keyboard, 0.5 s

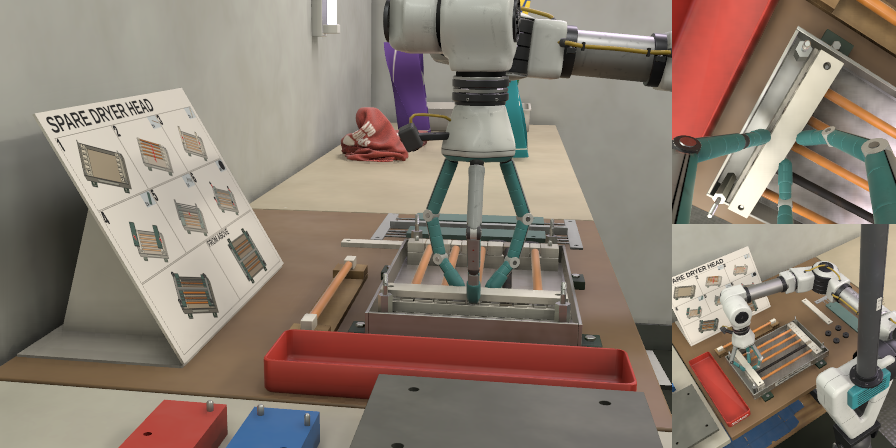R 153 280 964, 0 100 -1, 20 1 98, 30, tips 0 -23 199, 17 12 199, -17 11 199. Camera 325, 0 21 98, 100 0 0

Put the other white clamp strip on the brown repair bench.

> a7 r47 w56 x15 index 1 -1 0 middle -1 -1 0
